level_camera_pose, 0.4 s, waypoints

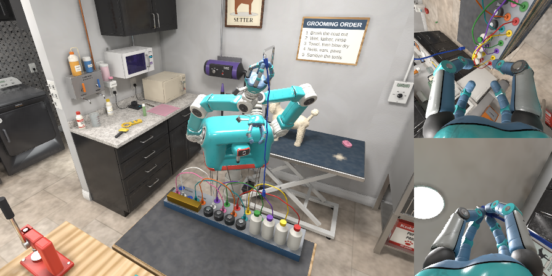R 192 183 857, 13 -86 -50, 95 25 -19, 5, tips 0 -3 121, 14 0 122, 0 16 122, -7 0 123. L 235 593 1038, -5 80 -60, -65 43 63, 44, tips 0 29 123, 29 0 123, 0 -29 123, -29 0 123. Base. Camera 1923, 0 48 88, 100 1 0
R548546464513414450595525481005t500500500i500500500m500500500r500500500 L559648510495580440435543563044t500500500i500500500m500500500r500500500 B500500500

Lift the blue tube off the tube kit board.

R550533481495414449593515466000t500500499i496500498m500496499r507500496 L559648510494580440436543564045m500499500
